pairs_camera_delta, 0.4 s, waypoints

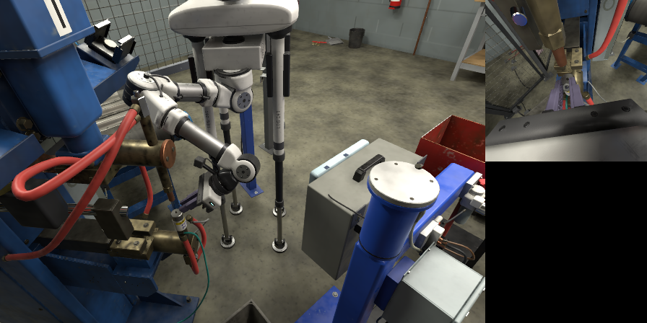R -168 128 804, -80 50 35, -5 -63 77, 13. Camera 1542, -7 -78 -62

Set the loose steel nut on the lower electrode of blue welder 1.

position x=-10 y=+0 z=+1 grip=-13
